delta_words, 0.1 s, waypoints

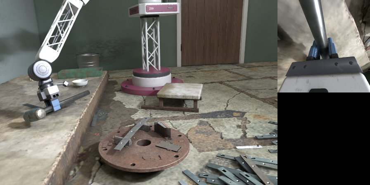R -423 348 1044, 25 96 -11, 82 -27 -51, 25. Camera 404, -1 27 96, 100 5 0

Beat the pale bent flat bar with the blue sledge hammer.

R right 29 up 29 tipnear 8 cw 1 tipright 15 close 25
